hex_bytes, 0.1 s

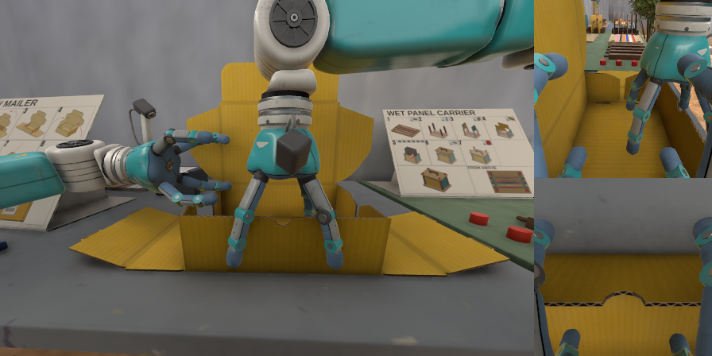R 19 114 210, -1 100 0, -69 -1 72, 126, tips 0 -70 124, 72 0 124, 0 69 124, -65 0 126. L -79 40 277, 100 1 -4, -2 -73 -69, 100, tips 0 59 123, 60 0 123, 0 -55 125, -55 0 124. Base. Head 0 12. Camera 162, 0 21 98, 100 0 0

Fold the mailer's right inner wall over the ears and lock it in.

7C27D67087FA8388A51E180084B7FC7BE8007FC8007B98018328007F97F97FF7FD8008008000A68008008008008008008007ED7F47F48007FA800800800800800
